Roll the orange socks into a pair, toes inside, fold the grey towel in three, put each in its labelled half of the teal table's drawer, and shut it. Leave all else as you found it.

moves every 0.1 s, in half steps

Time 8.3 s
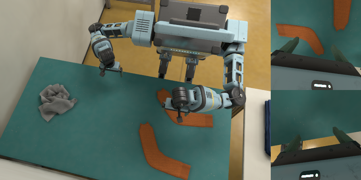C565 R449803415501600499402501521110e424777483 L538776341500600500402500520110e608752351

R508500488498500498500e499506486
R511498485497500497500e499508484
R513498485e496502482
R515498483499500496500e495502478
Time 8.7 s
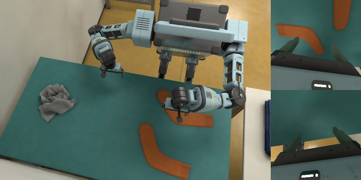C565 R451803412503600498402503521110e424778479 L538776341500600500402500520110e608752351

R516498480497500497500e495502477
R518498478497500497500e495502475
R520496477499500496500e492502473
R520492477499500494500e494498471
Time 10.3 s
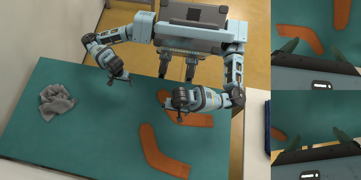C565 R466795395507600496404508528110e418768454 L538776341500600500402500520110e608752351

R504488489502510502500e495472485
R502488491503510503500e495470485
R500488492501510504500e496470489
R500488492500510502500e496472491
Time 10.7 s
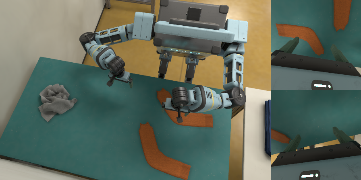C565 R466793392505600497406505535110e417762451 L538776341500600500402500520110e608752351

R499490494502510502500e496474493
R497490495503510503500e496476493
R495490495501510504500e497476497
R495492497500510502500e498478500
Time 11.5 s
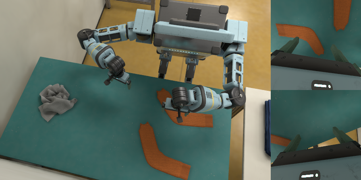C565 R464789391501600499412501548110e416753449 L538776341500600500402500520110e608752351

R496494499502506500500
R496496501500506500500
R498498500500506500500
Re500492500
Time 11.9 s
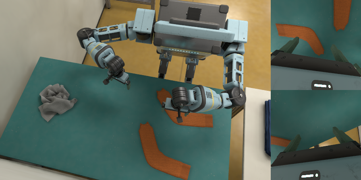C565 R464788391501600499415501552110e416751450 L538776341500600500402500520110e608752351

R498498500
R498498500
hold
hold
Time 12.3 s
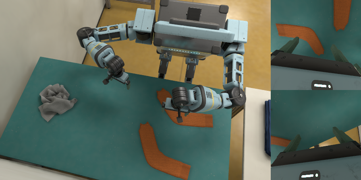C565 R464788391501600499415501552110e416750450 L538776341500600500402500520110e608752351

R519512465500514502491 L508520459492502502491e528484496
R539526432500526502481 L518540421483506506481e547468492
R550532418502530500500 L523548399479506507500e550468493
R548530420502530500491 L523546399479506507486e538486496
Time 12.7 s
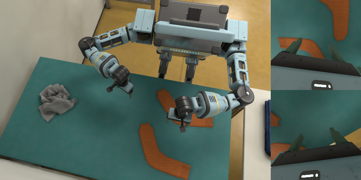C565 R472793377500600500425500566084e419754435 L542784324497599489403500523085e615747350

R545528423500530500500 L520544404479506507500e530504498
R545528421498530500491 L521544406479506507491
R546528421498532500500 L522544403479506507500
R548530420500532500490e547512424 L522546401479506507490
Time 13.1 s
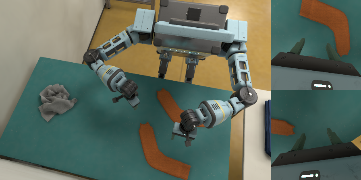C565 R480799363500600500440500580073e427759417 L546793307492597476404499527073e620750349

R546530421500530500500 L520546404479506507500
R546528421498530500492 L519544406479506507491
R547530423500530500500 L520546404479506507500
R546530421500530500490 L520546404479506507491
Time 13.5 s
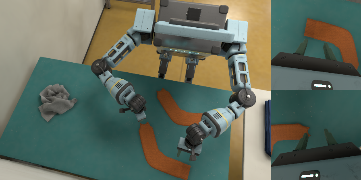C565 R490805346500600501460499592055e439762402 L551802286487592463405500532054e621756350

R546530421500530500500 L520544404479506507500e491522504
R544528427498528500500 L518540410479506507500e484520503
R527516453498518500500 L511526445487504505500
R509506484 L502510481
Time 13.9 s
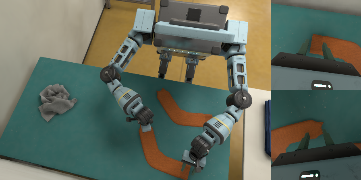C565 R499811332499600501478499598045e452764392 L555811269482586452407500536045e618760350

hold
L497500503498500500500
hold
hold
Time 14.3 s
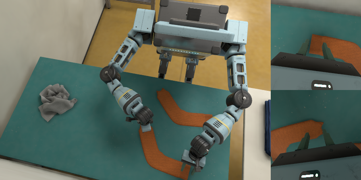C565 R499811332500600501478499598045e452764392 L554811269481585451407500536045e619760350

R500504500 L500504500
R501530506 L495526497
R500558510 L492550493
R500560508 L493552495
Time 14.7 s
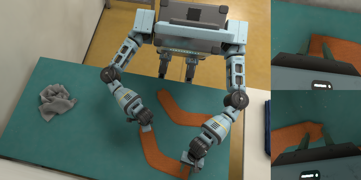C565 R499819333500600501478499598045e451767393 L554818268481585451407500536045e616763351

R498542502 L498538498
R500524500 L500522502
L502520502
R500514500 L502516500
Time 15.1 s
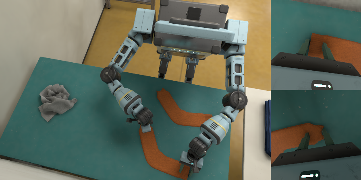C565 R499821333500600499478501598044e451769394 L553819268480584450407499536045e615765351

R500512500504500499490 L502514500503500497489
R501510496 L498514502
R503508493504500501490 L495512503501500496490
R502508491504500501490 L493510504501500496490
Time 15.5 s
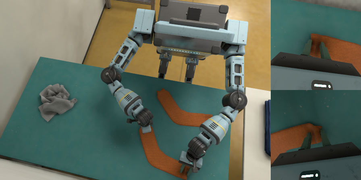C565 R500821332500600499478501598025e452769393 L552819268480585451407499536024e615765351

R502508489502500500490 L493510504502500498490
R502506489502500500490 L491510504502500498490
R501506487502500502490 L491510504502500498491
R503506487502500502493 L489510504502500498493
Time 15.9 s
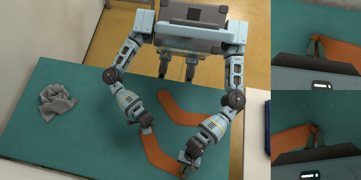C565 R500821330500600500478500598011e454769392 L550819269481585451407500536009e613765352

R502506489502500500495 L491510504502500500495
R501506494 L495510503
hold
hold
hold
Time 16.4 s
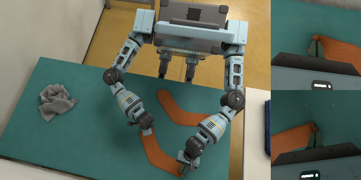C565 R500821329500600500478500598004e455769391 L549819269481585451407500536004e613765352

R507468513500496500500 L511474522509496496490
R514432528502494498500 L521440542515494495500
R518410537501492496500 L532416553518492496500
R517416541501492496500e482462504 L535422558520490496500
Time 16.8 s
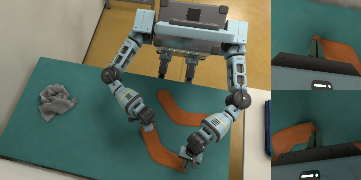C565 R502812332501600501475499597004e452765392 L552811275484588456406499533004e619760350

R519430543502492498500e479454507 L536432564521490493500
R520444547502490498500e481458506 L539448569523490493500e545466499
R524462554502490498500e480470510 L545462578523490495500e551476501
R527472560501490496500e480470512 L551472585525488495500e554484505
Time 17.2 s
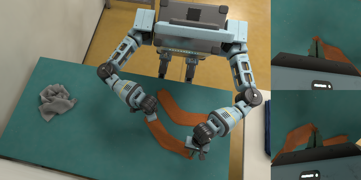C565 R506797342503600501469500595004e448757393 L560798289490594469403498526004e629754350

R527482562503490495500e482478512 L554482591525488493500
R528490564503490495500e484494512 L555490595527488492500
R530496563503488495500e490504508 L553496595527488492500
R529502561501490496500 L552500591525488493500
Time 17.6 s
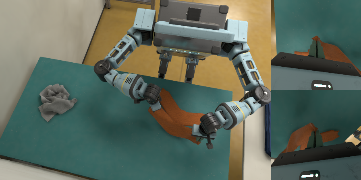C565 R512794356507600503462500592004e445754396 L571795308496599485402499517004e641753352

R529514559502492498500 L551512585522490495500
R529528557502494498500 L547526578518492496500
R532544553502496498500 L543542568512494497500
R531554551 L540552561508496498500
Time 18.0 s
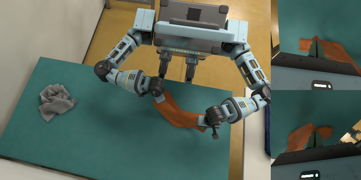C565 R520799370509600504456501590004e444759397 L581799327500600499401500510004e652757356

R530558547502498500500 L536558552e546522523
R530560543 L530558547
R527556539 L527556541
R524552538 L526552537
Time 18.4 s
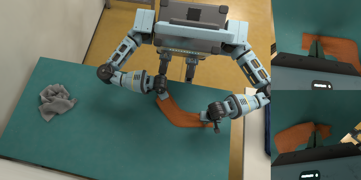C565 R526811379509599505456500590004e446766396 L588812337500600501400500510004e661763361

R522548534 L524548534
R518542529500500500513e512520499 L520542528500500498513
R509526523 L518526517
R497510517500500500521 L519510504502500500526
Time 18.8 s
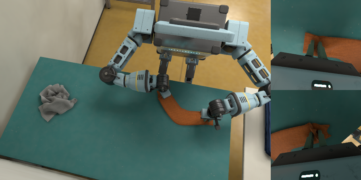C565 R530819386509599504455500590017e448771397 L593819343500600500400501510017e666766364

R493502516 L518508500
R491502514500500500520 L516506499502500500520
R491504514 L518506498
R492496512 L516506499
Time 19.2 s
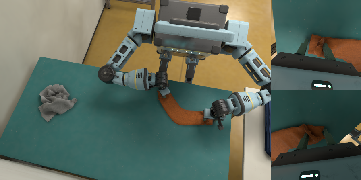C565 R528819389510599504455501590050e446771398 L596819343500600501400500510050e669765366

R494460509
R497418505 L506506499
R499396504
R499400504
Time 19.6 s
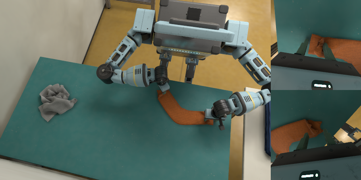C565 R527805391510599504456501590050e446764396 L597819343500600501400500510050e670765367

R498438502
R500478500
hold
hold
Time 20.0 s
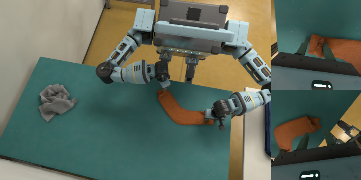C565 R527797391510599504456500590050e447759395 L598819343500600501400499510050e670765367

hold
hold
R502502498
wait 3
L502508500500500502500
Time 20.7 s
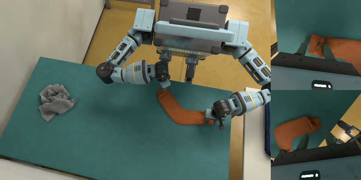C565 R527797391509599504456500590050e447760395 L597819343499600501400499510050e670765367

L502508500502500508500
L500510500503500512500
L500510500503500514500
L498508500503500512487
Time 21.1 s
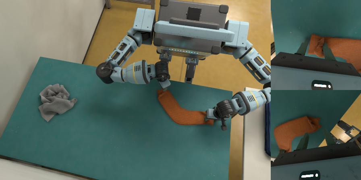C565 R527797391510599504456500590050e447760395 L598819343490599502401490510049e674766370

L492508502502500508500
L482508504502502508481
L478506503502502508500
L480504502501500506486
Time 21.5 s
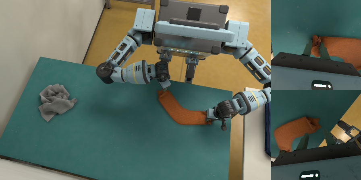C565 R527797391509599504456500590050e447760395 L596820343487599502401487510026e674766371

L482506502501500506500
L488506501501500504494
L488506501501500504494
L490506500
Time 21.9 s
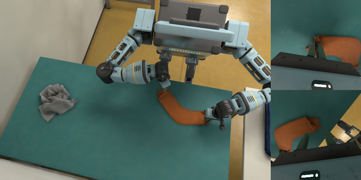C565 R527797391509599504456500590050e447760395 L593820343483599502402483510007e673767370

hold
hold
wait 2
R519506484499462486540e498508502 L488466480495498503500
R536510468496424470540 L478428462489496504500
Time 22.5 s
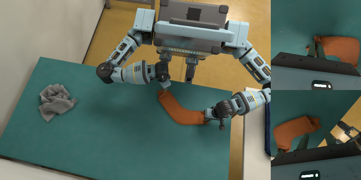C565 R529798390513599505446502584057e447760395 L592817342483598501402483509007e673766369

R540510459488410464540 L473406452487494507500
R538506457480410463539 L474404454487494507500
R535502454472412463500 L476404456485494505500
R530502451466416464500 L477410458485494505500
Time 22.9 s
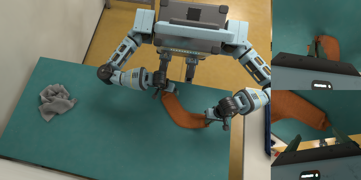C565 R537799380534594507410530533110e447768397 L586797332479597490402479507007e668760365

R523502446460420468500e494522511 L477410458487496507500e477460480
R520502441453422469500e494520511 L479406458487496507500e477456480
R515500437445424471500e495522513 L477402458487496507500e473458481
R509502435439426474500e493524516 L477402460487496507500e472460482
